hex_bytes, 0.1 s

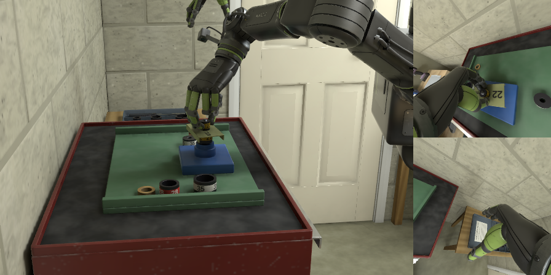R 11 159 1496, 0 100 0, -99 0 17, 96, tips 15 -12 123, 21 106 124, 4 106 125, -13 107 122, -28 104 102. L -6 320 1056, -1 100 0, 69 1 73, 24, tips 15 -27 125, 24 -66 126, 6 -66 125, -10 -40 66, -21 -39 60. Base. Camera 431, 0 32 95, 100 0 0

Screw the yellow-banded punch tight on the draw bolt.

8008008008008008000008008008008008008008008008008008008008008008007FC7FC8037FF8047DEC18800800800800800800800800800800800800800800800800800800
